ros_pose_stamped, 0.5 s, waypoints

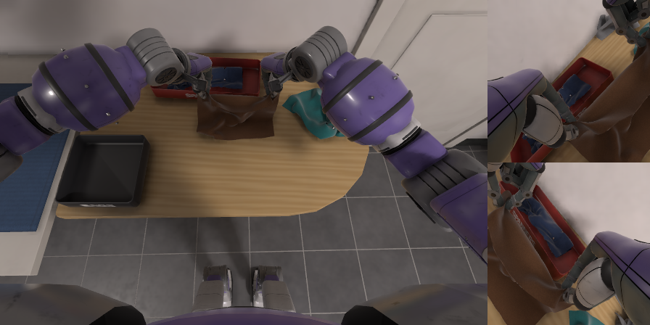R 507 -69 148, -1 0 -100, 90 43 0, 0, tips 10 41 123, 17 52 124, 7 45 63, -10 43 56. L 507 102 148, 0 0 -100, -94 34 0, 0, tips 15 -40 124, 18 -54 124, 7 -45 63, -10 -43 56. Base. Head 0 66. Camera 89 0 639, 41 0 -91, 0 -100 0
right_pose: {position: {x: 0.5067, y: -0.0692, z: 0.1481}, orientation: {x: -0.532, y: -0.846, z: 0.001, w: 0.002}}
right_gripper: {position: 0.0000}
right_thumb: {thumb_x: 0.0097, thumb_y: 0.0412, thumb_z: 0.1228}
right_index: {index_x: 0.0168, index_y: 0.0521, index_z: 0.1236}
right_middle: {middle_x: 0.0065, middle_y: 0.0447, middle_z: 0.0627}
right_ring: {ring_x: -0.0099, ring_y: 0.0426, ring_z: 0.0563}
left_pose: {position: {x: 0.5073, y: 0.1022, z: 0.1477}, orientation: {x: -0.576, y: 0.818, z: 0.001, w: 0.000}}
left_gripper: {position: 0.0000}
left_thumb: {thumb_x: 0.0150, thumb_y: -0.0400, thumb_z: 0.1235}
left_index: {index_x: 0.0182, index_y: -0.0544, index_z: 0.1243}
left_middle: {middle_x: 0.0069, middle_y: -0.0455, middle_z: 0.0627}
left_ring: {ring_x: -0.0101, ring_y: -0.0428, ring_z: 0.0555}
base: {forward: 0.0000, left: 0.0000, turn_left: 0.000}
head: {pan: -0.001, tilt: 1.153}

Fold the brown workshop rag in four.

right_pose: {position: {x: 0.5491, y: -0.0743, z: 0.1143}, orientation: {x: -0.524, y: -0.852, z: -0.001, w: -0.001}}
right_thumb: {thumb_x: 0.0161, thumb_y: 0.0542, thumb_z: 0.1174}
right_index: {index_x: 0.0188, index_y: 0.0410, index_z: 0.1187}
right_middle: {middle_x: 0.0065, middle_y: 0.0446, middle_z: 0.0633}
right_ring: {ring_x: -0.0099, ring_y: 0.0428, ring_z: 0.0567}
left_pose: {position: {x: 0.5497, y: 0.0973, z: 0.1136}, orientation: {x: -0.553, y: 0.833, z: 0.000, w: 0.003}}
left_thumb: {thumb_x: 0.0170, thumb_y: -0.0546, thumb_z: 0.1176}
left_index: {index_x: 0.0193, index_y: -0.0407, index_z: 0.1184}
left_ring: {ring_x: -0.0101, ring_y: -0.0428, ring_z: 0.0564}
base: {forward: 0.0000, left: 0.0001, turn_left: 0.000}
head: {pan: -0.001, tilt: 1.150}
